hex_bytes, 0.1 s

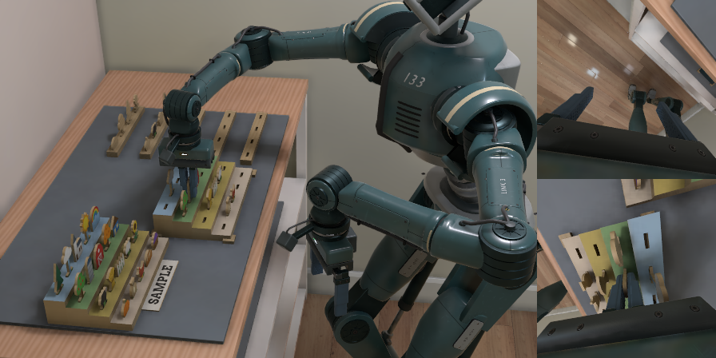R -197 1053 1644, 0 100 0, -99 0 15, 6. L 82 999 1234, 0 100 0, -29 0 96, 110. Base. Camera 1129, -1 53 85, 100 2 0

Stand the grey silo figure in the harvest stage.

800800800800800800DD3800800800800800800000800800800
